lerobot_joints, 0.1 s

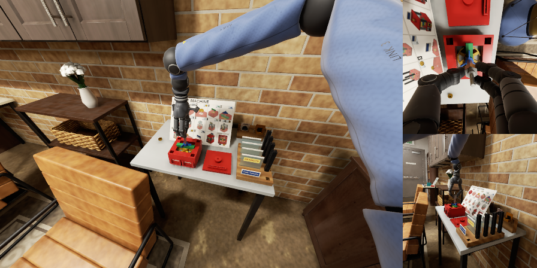R joints 121 5 -115 95 -65 32 14, 712 135 156, -5 2 -100, -97 23 5, 13, tips 0 -19 176, 15 20 178, -15 13 175. Torso joints 602. Base. Head 4 37. Camera 136 -3 585, 80 6 -60, 7 -100 -1
{"j1.pos": 121.1, "j2.pos": 4.9, "j3.pos": -114.7, "j4.pos": 95.3, "j5.pos": -64.9, "j6.pos": 31.6, "j7.pos": 13.7, "grip.pos": 9, "thumb_x.pos": 0.0, "thumb_y.pos": -19.1, "thumb_z.pos": 175.6, "index_x.pos": 15.2, "index_y.pos": 20.4, "index_z.pos": 178.1, "middle_x.pos": -15.2, "middle_y.pos": 12.6, "middle_z.pos": 175.1, "t1.pos": 601.9, "forward.pos": 0.0, "left.pos": 0.0, "turn_left.pos": 0.0, "pan.pos": 4.0, "tilt.pos": 37.1}

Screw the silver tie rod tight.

{"j1.pos": 120.0, "j2.pos": 6.3, "j3.pos": -113.2, "j4.pos": 96.0, "j5.pos": -65.7, "j6.pos": 29.8, "j7.pos": 35.5, "grip.pos": 0, "thumb_x.pos": 0.0, "thumb_y.pos": -2.7, "thumb_z.pos": 168.4, "index_x.pos": 15.2, "index_y.pos": 5.2, "index_z.pos": 172.7, "middle_x.pos": -15.2, "middle_y.pos": 7.0, "middle_z.pos": 172.7, "t1.pos": 602.5, "forward.pos": -0.1, "left.pos": 0.0, "turn_left.pos": 0.0, "pan.pos": 4.0, "tilt.pos": 37.1}
